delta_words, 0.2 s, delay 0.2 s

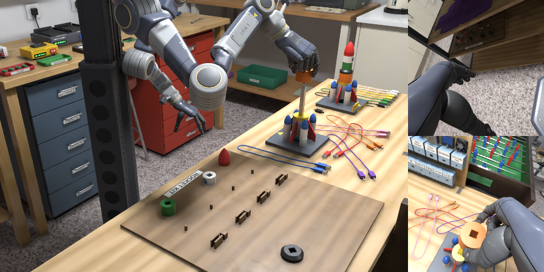R 292 382 1171, 22 93 31, 79 2 -61, 27, tips 15 18 124, 16 75 126, 6 45 63, -10 42 56, -22 42 51. L -73 778 1589, 0 100 0, -99 0 14, 96, tips 15 12 123, 21 -106 124, 4 -106 125, -13 -107 122, -28 -104 102. Base. Camera 1428, -1 45 89, 100 1 0

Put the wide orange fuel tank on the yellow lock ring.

R right 6 down 22 away 7 tipaway 0 close 15t501515498i501485498m500500500r500499501l500500500 L right 0 B500500500
